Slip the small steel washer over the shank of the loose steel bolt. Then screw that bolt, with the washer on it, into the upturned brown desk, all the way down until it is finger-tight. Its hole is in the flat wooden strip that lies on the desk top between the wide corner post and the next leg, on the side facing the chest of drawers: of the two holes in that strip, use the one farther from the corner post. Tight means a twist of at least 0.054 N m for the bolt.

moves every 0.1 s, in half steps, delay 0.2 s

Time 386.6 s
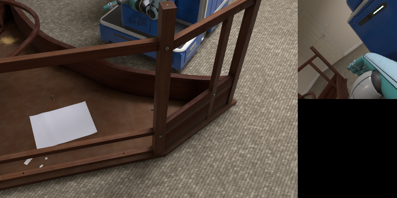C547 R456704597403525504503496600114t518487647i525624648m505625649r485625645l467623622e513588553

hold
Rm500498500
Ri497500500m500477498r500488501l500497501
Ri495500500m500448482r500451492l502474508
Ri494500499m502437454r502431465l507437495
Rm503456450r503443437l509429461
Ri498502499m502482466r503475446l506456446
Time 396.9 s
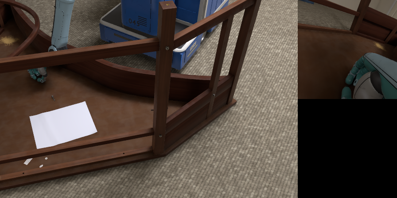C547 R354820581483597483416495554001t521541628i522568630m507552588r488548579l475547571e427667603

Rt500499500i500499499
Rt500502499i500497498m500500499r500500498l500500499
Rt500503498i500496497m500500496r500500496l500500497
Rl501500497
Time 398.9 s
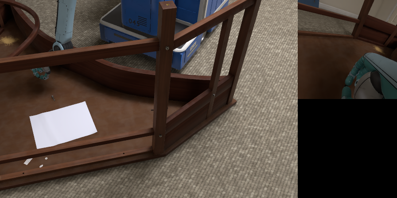C547 R364809573482596480413494550000t521542628i522565631m508553580r489549571l474548564e431656599

R612472400494480502500i501497498e578470453
R612472400493478501500t501504498i501496498m500500499
R612472400493478501500r499500499
R614474399493478501500
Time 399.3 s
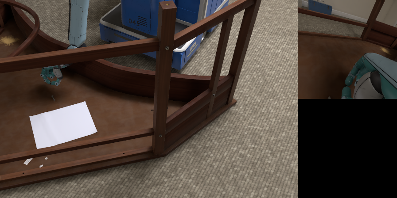C547 R382804556483595475408494540000t521541628i522565630m508553580r489549571l474548564e443650590

R612478397493478501500t500504498m500500499
R612482397493478501500
R612488397493478501500e578496463
R614494399493480501500e579504468
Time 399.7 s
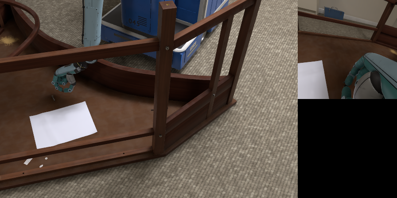C547 R402799539486594470404494528000t521541628i522565631m508553579r488549571l474548564e456646582

R614500399493480501500
R612504397492478499500
R612508397492478499500
R612512397492478499500
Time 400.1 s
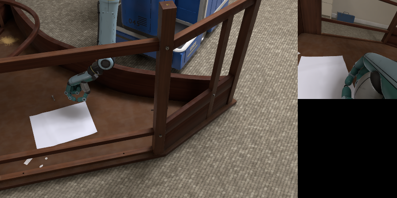C547 R421798521488593465402494517000t521542628i522565631m508553579r488549571l474548564e470646575

R612516397492478499500
R612518397492478499500e569538478
R611520399494478499500e567544482
R612522400494480499500
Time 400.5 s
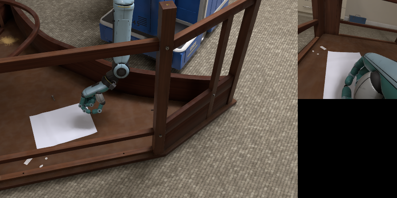C547 R440800504493591459400494505000t521542628i522565631m508553579r488549571l474548564e482650569

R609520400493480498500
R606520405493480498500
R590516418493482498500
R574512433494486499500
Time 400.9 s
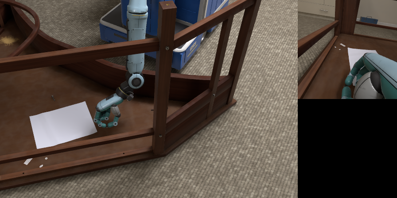C547 R460804486498590456400495493000t521542628i522565631m508553579r488549571l474548564e494658566

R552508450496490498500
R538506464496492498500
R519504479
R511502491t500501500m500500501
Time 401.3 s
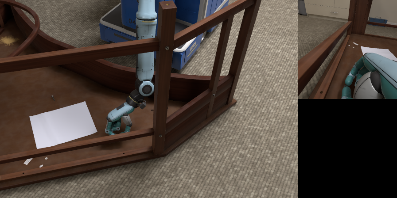C547 R472806475502589454401495486000t521543628i523564630m508553579r488549571l474548564e501664563

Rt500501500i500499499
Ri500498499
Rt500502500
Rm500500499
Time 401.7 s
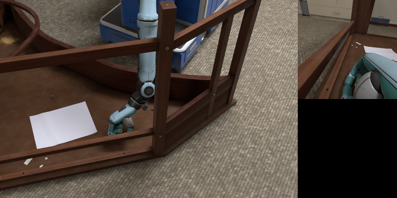C547 R474807473503588453401495484000t521545627i523561629m508552580r488549571l474548564e502665563

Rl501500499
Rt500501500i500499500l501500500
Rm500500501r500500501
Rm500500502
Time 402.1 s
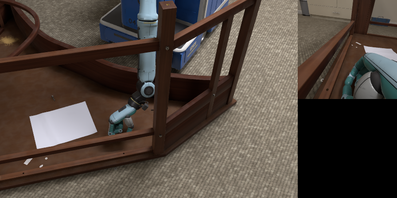C547 R474807473503588453401495484000t521546627i523561629m508552579r488549570l474548564e502665563

Ri500498500l500500501
R498498507507488502500t500498502i500502502m500500502r500500501l501500501
R496498521515470506500t496488507i497515507m500499504r500500502l500500502
R493496533523454510500t496477510i496529509m499500506r500499506l500500503e470464514
R494496541527444512500t497478507i496529507m499500506r500499506l500500503e465462517
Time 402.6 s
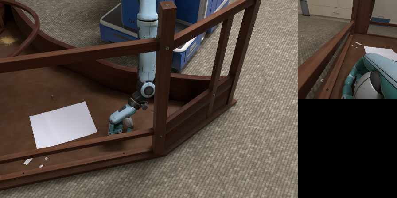C547 R474807474504588453402495483000t521545628i523561630m508552581r488549572l474548565e502665563

R494496543528442513500t499483504r500499504e465462517
R495496542528442516500m500500502r500500502l500500502
R495498542525444518500
R497498541523442520500l500499501
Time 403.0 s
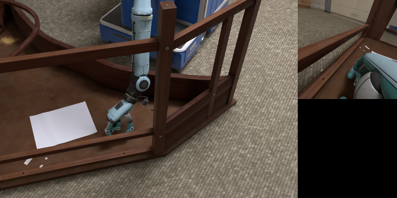C547 R474806480509595469411493454034t517521637i518593639m507552588r488548578l474548568e497659565

R498498542520442522500t501500500l501499501
R501498543519442523500
R499498544516444526500
R499498544513444526500
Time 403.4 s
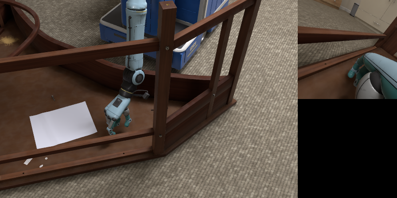C547 R473806488505599485433492426038t517517638i518594639m507552588r488548579l474547570e492653567

R501498540512450524500
R502500534509456521500
R500500526505466516500e492496519
R499500521503474513500
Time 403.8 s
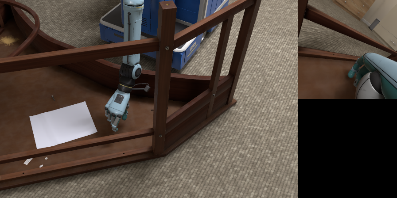C547 R472806496493600494462491408038t518517638i518594639m507552588r488548579l475547570e490650570

R500500513501484507500
hold
hold
hold
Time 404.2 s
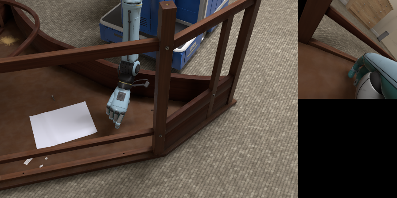C547 R472806500485599494479491403038t518517638i518594639m507552588r488548579l475547570e489650572

Rt503494505i505493503m500495501r500496503l501498503
Rt505493507m500500507r499502509l500501507
Rt505492507i505494503m499503509r499502509l499501508
Rt503489505i502500503m499504510r499502509l498501508
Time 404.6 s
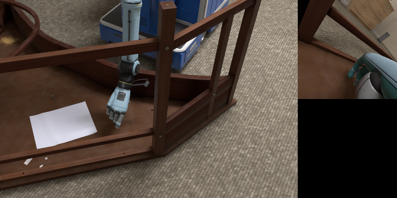C547 R472806500485599494480491402038t519515640i519593640m507550589r488547580l475546571e489650573

Rt503488503i501502503m499504510r499503509l498502508
Rt503488501i500504502m500505510r499504509l499503508
Rt503490500i500505502m500506510r500505509l499504508
Rt506491499i500505502m500507509r500506509l499504508
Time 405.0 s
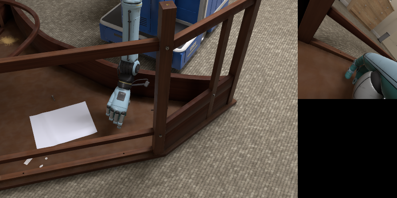C547 R472806500485599494480491402052t524501648i524589645m506553601r487549592l473547582e489650573

Rt509492499i500505502m500508509r500506509l500505507
Rt512493498i500505502m500508509r500507509l500506507
Rt515496497i500505501m500509508r500508508l500506507
Rt518499497i500505501m500510508r500508508l499507507
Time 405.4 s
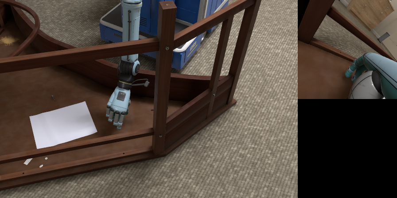C547 R472806500485599494480491402072t531489647i524596648m506562614r486556605l472553592e489650573

Rt517500497i500505501m500510508r499509508l500507506
Rt515500496i500504501m500511507r499510507l499508506
Rt517501495i500505501m500512506r499510507l499509506
Rt516501495i500505501m500512506r500511506l499509505
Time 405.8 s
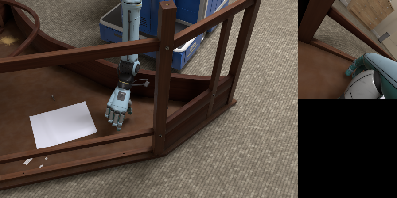C547 R472806500485599494480491402086t553485643i524603649m506574625r486567616l471561602e489650573

Rt513501495i501505500m500513505r500512506l499510505
Rt516502493i501506500m500514504r500512505l499510504
Rt515502493i500506500m499514503r499513504l499510504
Rt514502493i500505500m499514503r499513503l498511503
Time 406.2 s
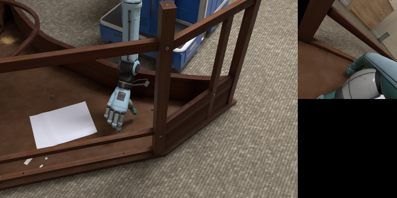C547 R472806500485599494480491402095t573486637i524609650m506590633r485581625l470573609e489650573

Rt515503491i500506499m500515502r499514503l498511502
Rt515504490m500515501r499514502l498511501
Rt515504489m500515500r499514501l498512501
Rt513503490m500516499r499515500l498512500
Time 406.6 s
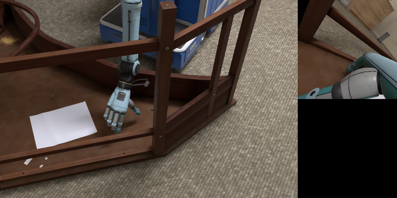C547 R472806500485599494480491402106t592489627i525617650m505609638r484598630l468587614e489650573

Rt511503490m500516498r499515499l498512499
Rt511505490m500514498r499514498l497512498
Rt511505490m500510499r499511499l497510498
Rt508504491m500507500r500508500l498508499
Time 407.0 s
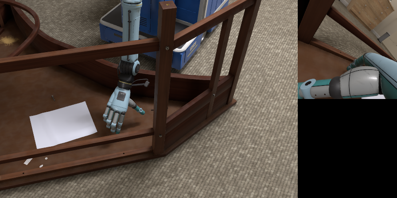C547 R472806500485599494480491402113t611494614i525620649m505630637r483618631l465603614e489650573

Rt509505489m500506500r500506501l499505500
Rt509505489m500506500r500505501l500504501
Rm500506500r499505500l499504500
Rt507505489m500505500r499506500l499504500
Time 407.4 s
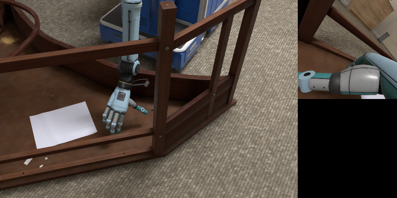C547 R472806500485599494480491402113t623500601i525620649m505642636r482630630l462614612e489650573

Rt508507486m500505500r499506500l499504500
Rt508507485m500505500r500505500l499504500
Rt507506486m500505500r500505500l499504500
Rt506506487m500505499r500505499l499505500
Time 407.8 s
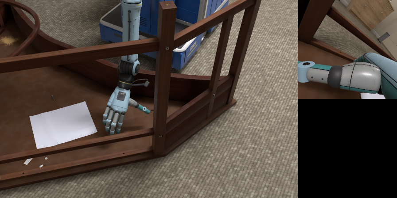C547 R472806500485599494480491402109t634507586i525620649m505649636r481638630l462620613e489650573

Rt505506487m500506499r500505499l499505499
Rt505507486m500506499r500505499l499505499
Rt504507485m500505499r500505499l498505498
Rt503507487m500506498r499505499l498505499
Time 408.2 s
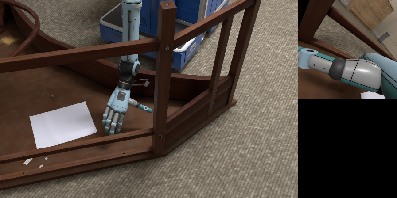C547 R472806500485599494480491402105t642515567i525620649m505656635r481645630l461626612e489650573

Rm500506498r499505499l499505498
Rm500506497r499505499l499504498
Rm500506497r500505498l499505498
Rm500505497r500505498l499504498
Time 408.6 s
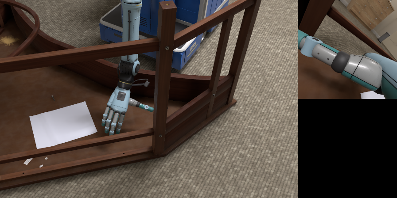C547 R472806500485599494480491402101t647524551i525620649m505665633r481652628l459633610e489650573

Rm500505497r500505498l498504498
Rm500505497r500505498l498505497
Rm500504497r500505497l498504497
Rm500504497r499505496l498505496
Rm500504497r499505496l499504496
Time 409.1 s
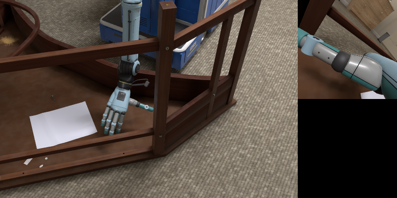C547 R472806500485599494480491402104t647524550i525620649m505674628r480661625l456641606e489650573

Rr499504497
Rm500503497r500503498
Rm500504497r500503498
Rr500503497
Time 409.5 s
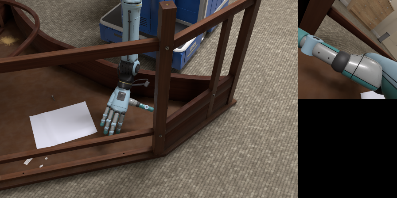C547 R472806500485599494480491402107t647524550i525620649m505679624r479668620l455646601e489650573

Rm500501499r500503497
Rt500503502i500503499
Rt493529514i501513495
Rt471564529i504534482l499500500
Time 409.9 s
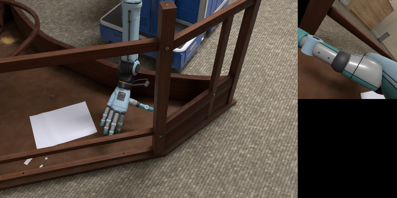C547 R472806500485599494480491402109t647525550i525620649m505682622r479671617l455647601e489650573

Rt438583533i506543471
Rt428568524l498500500
Ri503514487
Ri501506493
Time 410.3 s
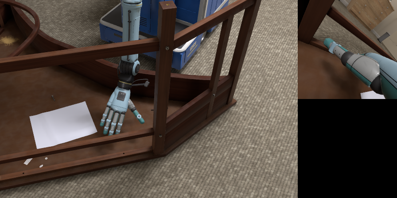C547 R472806500485599494480491402054t606599584i530660626m505682621r479672616l454647601e489650573

Rt491505499
hold
Ri498495506
Ri497495506
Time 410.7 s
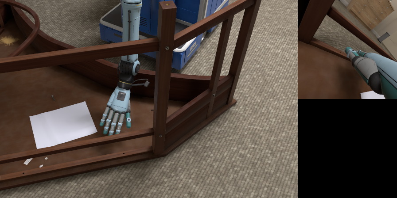C547 R472806500485599494480491402035t567623588i532670616m505682621r479672616l453647601e489650573

Ri496492509
Ri497490509
Ri498489510
Ri499488510
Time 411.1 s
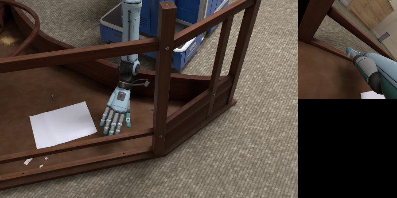C547 R472806500485599494480491402031t566624588i528663624m505682621r479672616l453647601e489650573

Ri499489508
Ri499485509
Ri499484509
Ri500488506
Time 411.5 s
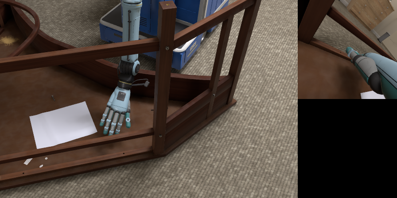C547 R472806500485599494480491402023t566624588i526647637m505682621r479672616l453647601e489650573

Ri500488505
Ri499487505
Ri499490504
Ri499493503
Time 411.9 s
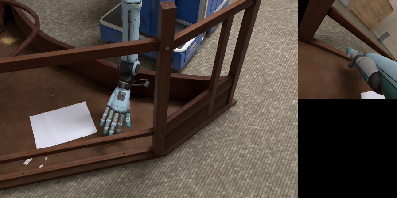C547 R472806500485599494480491402014t566624588i526630646m505682621r479672616l453647601e489650573

Ri500495501
Ri501494501
hold
Ri500494501
Ri500494500
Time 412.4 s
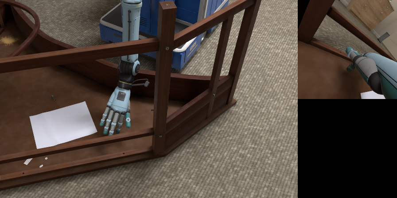C547 R472806500485599494480491402008t566624588i525617650m505682621r479672616l453647601e489650573

Ri500495500
Ri500495500
Ri500494500
Ri500494500
Ri500495499
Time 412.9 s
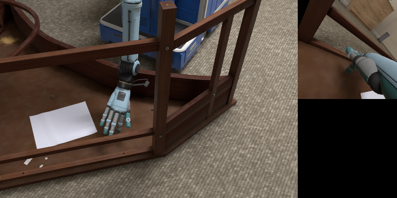C547 R472806500485599494480491402004t566624588i525610650m505682621r479672616l453647601e489650573

hold
hold
R493502485496500498500
R485506468492502496500
R481510454488502494500
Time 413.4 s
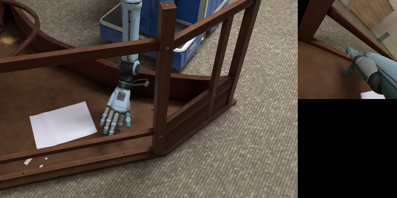C547 R472806500485599494480491402000t566624588i525602649m505682621r479672616l453647601e489650573

R482510448485502494500e485536494
R484510448485502494500e484536487
R486510447484502492500e486538488
R492512448484500492500e489542493
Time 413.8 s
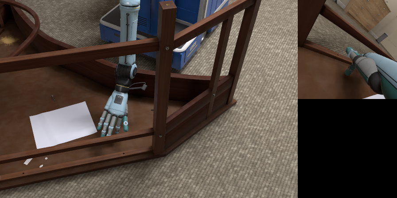C547 R470807494487599489479486403000t566624588i525602649m505682621r479672616l453647601e487654572

R494512448483500491500e491544492
R499512447483500491500e492542486
R500512449483502491500e493544488
R503514449480500491500e493546488
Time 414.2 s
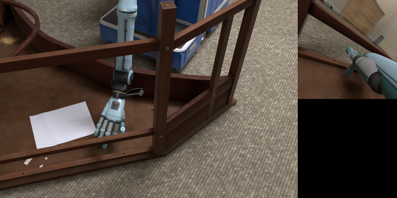C547 R468809484492598480478479405000t566624588i525602649m505682621r479672616l453647601e485661570

R501514450477498490500e491552489
R501516450473496491500e492564499
R503518452471496492500e492574506
R504520453470496501500e502580509
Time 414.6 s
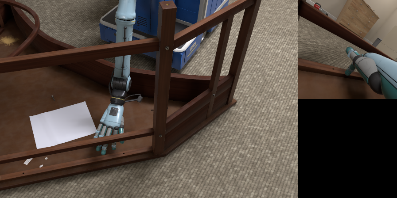C547 R469811475497595470476470408000t566624588i525602649m505682621r479672616l453647601e483668568

R506520457472498510500e511580507
R508522458479500519500e522572503
R510524458489504524500e532566502
R510524458502508522500e534546491
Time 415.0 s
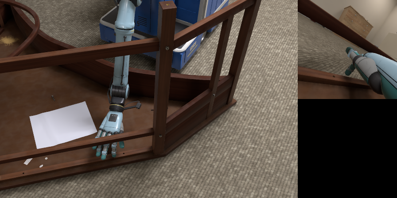C547 R469814466499589455478456413000t566624588i525602649m505682621r479672616l453647601e483681568

R513524464511508514500e532526485
R510516474518508506500
R509512485523506500500
R505506493522504498500
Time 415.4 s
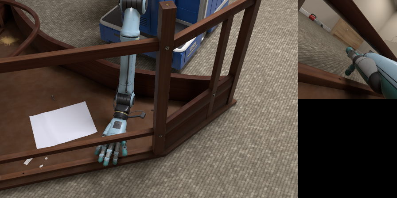C547 R470818459487588454481452414000t566624588i525602649m505682621r479672616l453647601e488689568

R500502497519502498500
R500502500514502499500
R500500500510500497500
hold
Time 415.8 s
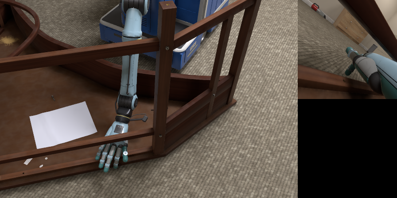C547 R471820457486593465478463410000t566624588i525602649m505683621r479672616l453647601e489687564

hold
hold
R499500498507500499500
R497500500512500498500
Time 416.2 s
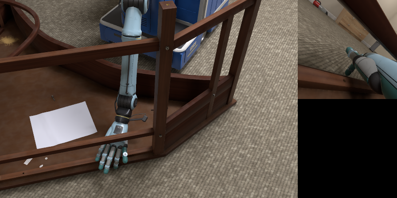C547 R471821458488594469478467408000t566624588i525602649m505683621r479672616l453647601e489685562

R496500498516500498500
R497500500515500496500
R500500500513500497500
hold
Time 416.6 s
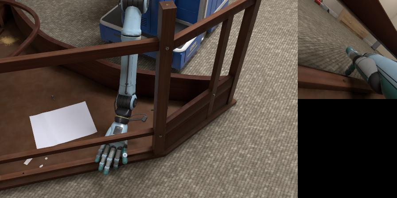C547 R471821458488596474478472407000t566624588i525602649m505683621r479672616l453647601e489683561

hold
R500498500500500500500
hold
hold
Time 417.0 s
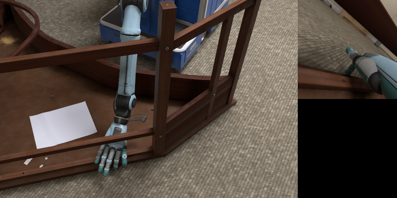C547 R471821458490597480477478405000t566624588i525602649m505683621r479672616l453647601e488681559

hold
R498502501502500499500
R498504501
R500504503503500500500
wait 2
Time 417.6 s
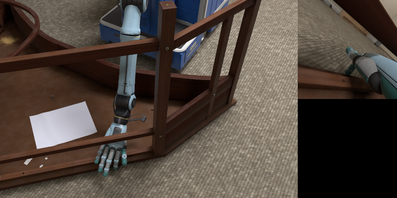C547 R471821458490597480477478405000t566624588i525602649m505683621r479672616l453647601e488681559

hold
hold
R499502498
hold
hold
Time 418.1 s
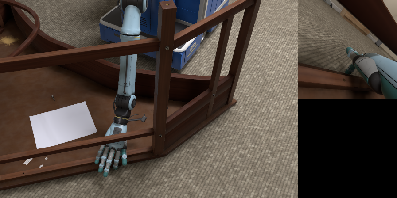C547 R471821459490598481477479405000t566624588i525602649m505683621r479672616l453647601e488681559

R498502501
hold
hold
hold
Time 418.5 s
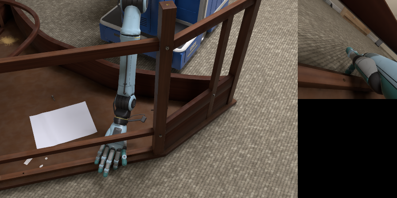C547 R471822458490598481477479405000t566624588i525602649m505683621r479672616l453647601e488682559

hold
R499502498
hold
R498504497
hold
Ri499500500
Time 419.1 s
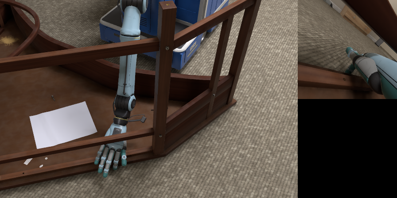C547 R471822458490598481477479405001t566624588i525602649m505683621r479672616l453647601e488682559

hold
Ri499499501
hold
Ri500499501
R500502500i501499500
